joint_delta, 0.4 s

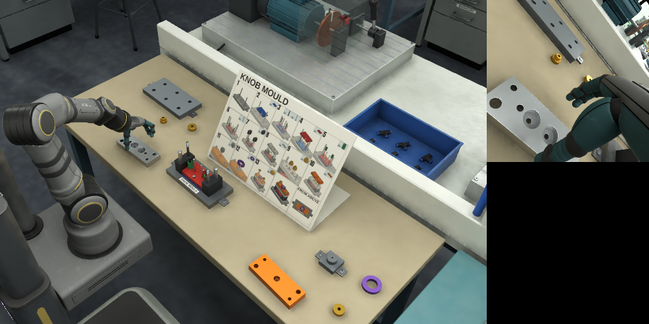R joints 11 -16 50 141 -28 22 62, 348 181 55, 0 0 -100, 100 4 0, 76, tips 13 -5 105, 17 84 105, 3 84 106. Torso joints 487. Base. Camera -245 -883 1151, 49 50 -71, 71 -70 0

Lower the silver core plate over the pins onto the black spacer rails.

R548516567504454485562501t500499500i500500500m500500500 B500500500
